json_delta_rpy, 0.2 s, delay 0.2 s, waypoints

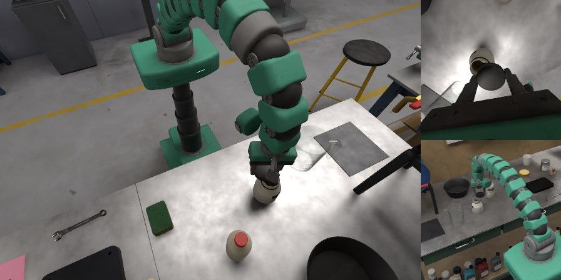R 714 43 164, 0 -1 -100, -41 -91 1, 58. Camera 915 -201 724, -54 21 -82, 41 91 -3

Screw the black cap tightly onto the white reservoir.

{"arm": {"position": {"x": 14.0, "y": 26.6, "z": -8.0}, "rotation": {"roll": 0.3, "pitch": -0.2, "yaw": 7.7}, "grip": 0.44}}
